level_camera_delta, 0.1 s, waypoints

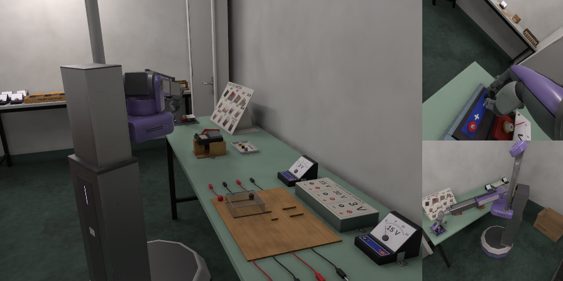R -285 561 2320, 0 100 -1, -34 1 94, 14, tips 14 33 122, 23 61 122, 6 63 123, -8 29 69, -16 30 60. Base. Camera 606, -1 31 95, 100 4 0

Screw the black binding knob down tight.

R498500500501570499486t503512496i499495499m499494498r500500495l500501497 B499500500
